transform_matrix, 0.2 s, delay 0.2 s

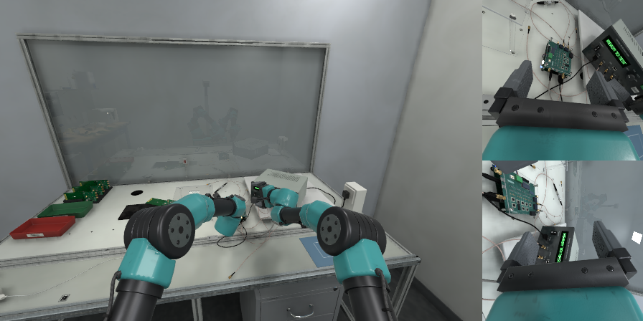R 943 -105 186, 77 57 -29, 22 19 96, 94. L 888 28 136, 95 -3 -32, 9 -93 36, 94. Camera 63 -2 692, 94 -2 -35, -2 -100 0
right matrix: -0.605 0.218 0.766 0.943 0.796 0.188 0.575 -0.105 -0.019 0.958 -0.287 0.186; gripper: 0.094
left matrix: 0.306 0.085 0.948 0.888 0.365 -0.930 -0.034 0.028 0.879 0.357 -0.316 0.136; gripper: 0.094

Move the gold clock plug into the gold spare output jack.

done
